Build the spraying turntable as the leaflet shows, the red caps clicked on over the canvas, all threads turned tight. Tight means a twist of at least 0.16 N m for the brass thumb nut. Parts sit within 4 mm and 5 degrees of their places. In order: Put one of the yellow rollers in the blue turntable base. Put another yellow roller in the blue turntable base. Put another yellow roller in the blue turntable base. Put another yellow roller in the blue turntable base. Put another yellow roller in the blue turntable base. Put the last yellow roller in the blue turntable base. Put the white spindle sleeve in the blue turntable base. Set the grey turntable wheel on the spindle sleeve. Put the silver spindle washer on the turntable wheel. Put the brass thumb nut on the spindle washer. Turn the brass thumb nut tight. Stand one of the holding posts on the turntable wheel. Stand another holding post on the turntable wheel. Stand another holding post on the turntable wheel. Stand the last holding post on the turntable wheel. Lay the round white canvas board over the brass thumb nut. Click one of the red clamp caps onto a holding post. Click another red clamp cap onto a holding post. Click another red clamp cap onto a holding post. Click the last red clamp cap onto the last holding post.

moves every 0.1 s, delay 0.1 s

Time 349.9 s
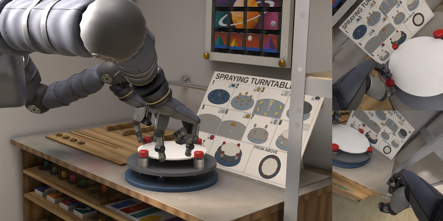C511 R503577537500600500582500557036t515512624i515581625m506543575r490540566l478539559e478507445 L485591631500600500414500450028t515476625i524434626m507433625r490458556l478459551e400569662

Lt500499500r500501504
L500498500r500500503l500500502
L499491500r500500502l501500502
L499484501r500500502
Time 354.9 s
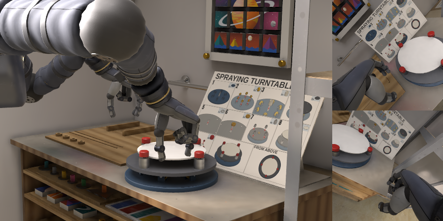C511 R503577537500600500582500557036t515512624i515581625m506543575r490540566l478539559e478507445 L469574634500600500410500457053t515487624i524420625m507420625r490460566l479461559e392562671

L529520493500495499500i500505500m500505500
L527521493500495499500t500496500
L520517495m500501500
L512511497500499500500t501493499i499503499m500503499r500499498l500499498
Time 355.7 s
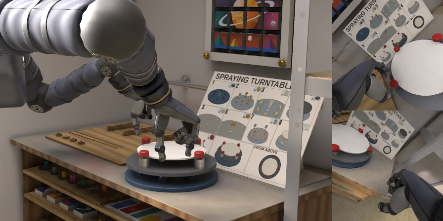C511 R503577537500600500582500557036t515512624i515581625m506543575r490540566l478539559e478507445 L484586630500600500414499450038t515479624i524427625m507427625r490459566l479461559e402568662

hold
L500505500
L499510500
L499512500
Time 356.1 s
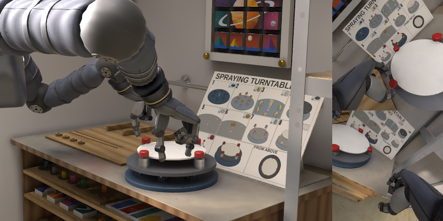C511 R503577537500600500582500557036t515512624i515581625m506543575r490540566l478539559e478507445 L484587630500600500413500450040t515480624i524425625m507425625r490460567l478461560e401568662

L500511501
L500507501
hold
hold
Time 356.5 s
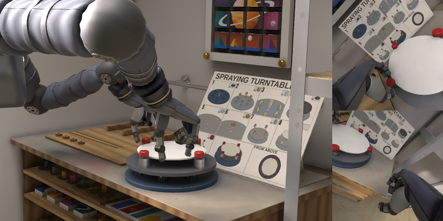C511 R503577537500600500582500557036t515512624i515581625m506543575r490540566l478539559e478507445 L484591631500600500414500450040t515480624i524425625m507425625r490460567l478461560e399569661

Lt500496500i500503500m500504500
Li500504500
Li500504500m500504500
Lt500497500i500504500m500504500
Lt500497500i500504500m500504500
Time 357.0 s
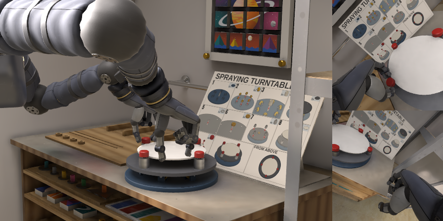C511 R503577537500600500582500557036t515512624i515581625m506543575r490540566l478539559e478507445 L484591631500600500414500450032t515476624i524429625m507429625r490460567l478461560e399569661

Li500504500m500504500
Lt500497500i500504500m500504500
Lt500497500i500504500m500504500
Lt500497500i500504500m500504500
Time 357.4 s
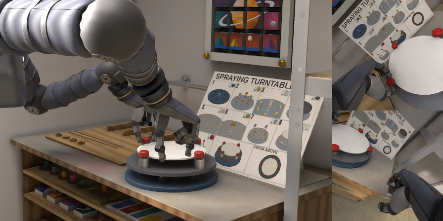C511 R503577537500600500582500557036t515512624i515581625m506543575r490540566l478539559e478507445 L484591631500600500414500450024t515473624i524435625m507435625r490460567l478461560e399569661

Lt500496500i500504500m500504500
Lt500499500i499500500m499500500
Lt500494499i499502499m500501499r500500498l500500499
Lt501490497i499504498m500503498r500500497l501500497
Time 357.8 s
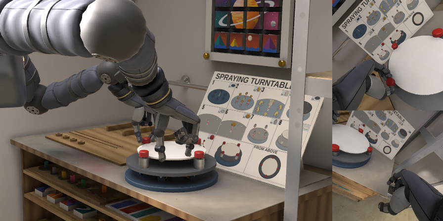C511 R503577537500600500582500557036t515512624i515581625m506543575r490540566l478539559e478507445 L484591631500600500414500450021t515473625i524436626m506437625r490460567l478461560e399569661

Lt501489497i500505498m500505498
Lt501489497i500506499m500506498r500500497l501499497
L503500502r500500497l501500497
L506500505i499506499r500500497l500500498
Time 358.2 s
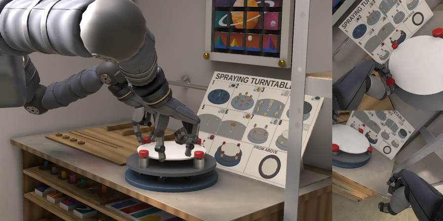C511 R503577537500600500582500557036t515512624i515581625m506543575r490540566l478539559e478507445 L484591631500600500413500450019t515471624i524436625m507437625r490460563l479460556e399569661

Lr500500497l500500498
hold
L500500501r500499497l500499498
hold
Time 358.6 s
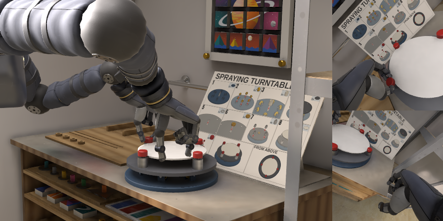C511 R503577537500600500582500557036t515512624i515581625m506543575r490540566l478539559e478507445 L486591632500600500413500450019t515471624i524437625m507437625r490460559l479460554e400569662

hold
Lr499499498l500499498
Lt500495499i499503499m500502499r500500499l500500499
Lt501500500i500500501m500501500r500500501l500500501
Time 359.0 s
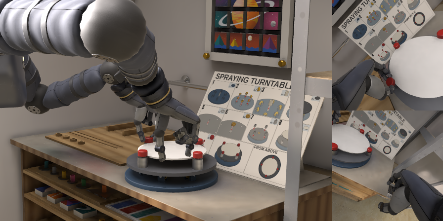C511 R503577537500600500582500557036t515512624i515581625m506543575r490540566l478539559e478507445 L486591632500600500413500450019t515471624i524437625m507437625r490459557l478459552e400569662

Lt500501500i500498500m500498500
Lt500502500i500497500m500497500r500500501
Lt500503500i500496500m500496500
Lt500506500i500493500m500493500r500500502l500500501
Lt500505500m500494500r500502503l500500503
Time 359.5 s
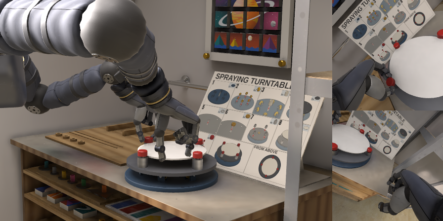C511 R503577537500600500582500557036t515512624i515581625m506543575r490540566l478539559e478507445 L486591632500600500413500450025t515474624i524433626m507434625r490459558l478459553e400569662

Lt500503500r500502503
Lr500502503l501501504
Lr500500502
L500497500r500500502l501501503
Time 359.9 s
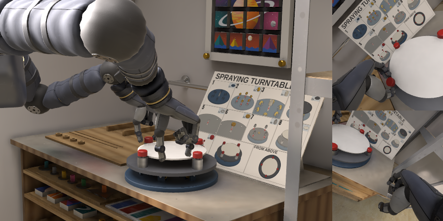C511 R503577537500600500582500557036t515512624i515581625m506543575r490540566l478539559e478507445 L486591632500600500414500450035t515478624i524428626m507428625r490461561l478459556e400569662

L500491500
L499482500t500508500i500492500m500491500r500500502e508494504
L497473500t500512500i500488500m499487500r500499501e510491506
L490468501500501500500
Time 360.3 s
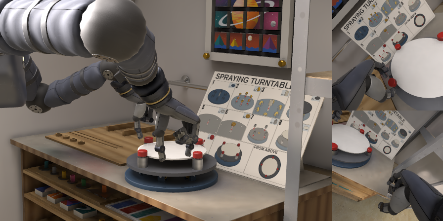C511 R503577537500600500582500557036t515512624i515581625m506543575r490540566l478539559e478507445 L486587632500600500414500450039t515480624i524426626m507426625r491461564l479461559e401568662

L479469503500504500500m500495500r500499501
L470476505500505500500
L466485505500505500500
L471492504
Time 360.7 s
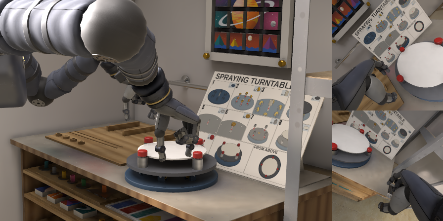C511 R503578537500600500582500557036t515512624i515581625m506543575r490540566l478539559e478507445 L479576633500600500412500453059t515490624i524416626m506416625r491460565l479461559e399564667

L479497503500502501500
L488499502
L496499500500501500500
hold
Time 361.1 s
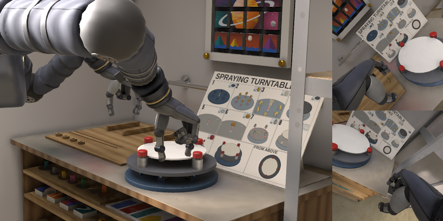C511 R503577537500600500582500557036t515512624i515581625m506543575r490540566l478539559e478507445 L467572635500600500410500457060t515490624i524416626m507416625r491460566l479461559e391562671

L500500500
hold
hold
hold
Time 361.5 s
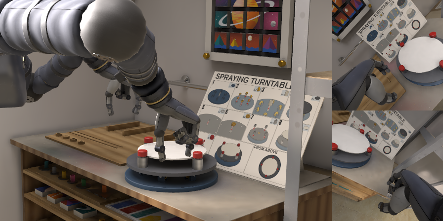C511 R503577537500600500582500557036t515512624i515581625m506543575r490540566l478539559e478507445 L467572635500600500410500457060t515490624i524416626m507416625r491460566l479461559e391562671

hold
hold
hold
hold
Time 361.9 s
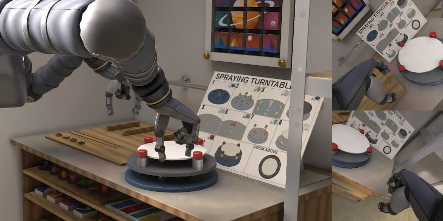C511 R503577537500600500582500557036t515512624i515581625m506543575r490540566l478539559e478507445 L467572635500600500410500457060t515490624i524416626m507416625r491460566l479461559e391562671

done
